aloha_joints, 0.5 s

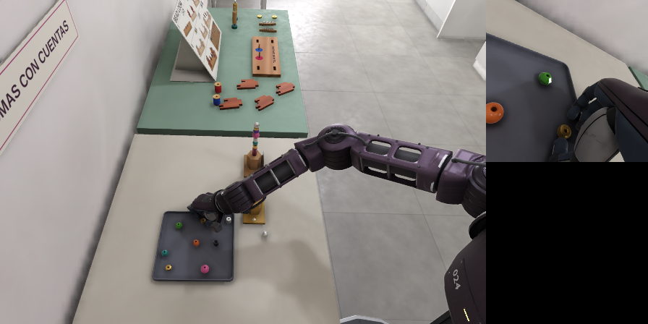R joints 73 35 -97 67 -139 52 -97, 650 -226 2, 8 4 -100, 90 -43 5, 15, tips 14 20 90, 14 59 91, 5 37 63, -8 34 56, -17 33 50. Torso joints 693. Base. Camera 481 272 832, 8 -66 -74, -99 -15 3
[1.266, 0.608, -1.686, 1.167, -2.429, 0.902, -1.701, 0.19, 0.014, 0.020, 0.090, 0.014, 0.059, 0.091, 0.005, 0.037, 0.063, -0.008, 0.034, 0.056, -0.017, 0.033, 0.050, 0.693, 0.000, 0.000, 0.000]

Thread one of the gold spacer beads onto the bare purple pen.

[1.268, 0.614, -1.686, 1.183, -2.434, 0.910, -1.694, 0.09, 0.015, 0.025, 0.090, 0.015, 0.051, 0.091, 0.005, 0.036, 0.063, -0.008, 0.034, 0.056, -0.018, 0.033, 0.050, 0.693, 0.000, 0.000, 0.000]
